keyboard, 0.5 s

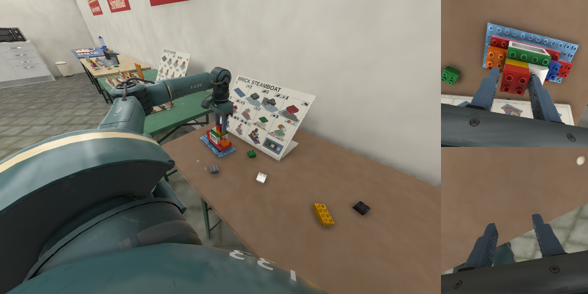R 461 371 -157, 0 100 0, 42 0 -91, 48. L 1 358 572, 0 100 1, -57 0 82, 41. Base. Head 47 40. Camera 1255, 0 64 77, 100 0 0

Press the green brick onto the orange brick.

L> d12 r27 w3 z12
